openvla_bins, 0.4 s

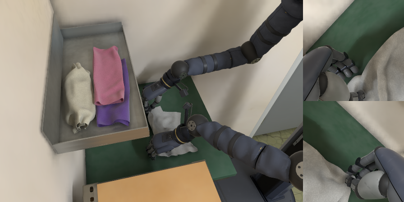R -8 33 1003, -13 67 73, -94 14 -30, 0, tips 21 49 121, 25 60 127, 5 48 123, -12 48 122, -28 50 109. L 35 190 886, -4 64 77, 100 2 4, 34, tips 15 -23 125, 21 -72 125, 4 -72 125, -12 -72 122, -27 -74 109. Camera 818, -1 -64 -76

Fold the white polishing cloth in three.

128 128 128 128 128 128 0 128 128 128 128 128 128 128 128 128 128 128 128 128 128 128 130 128 128 128 128 128 70 128 123 127 128 131 128 128 131 128 128 132 128 128 132 128
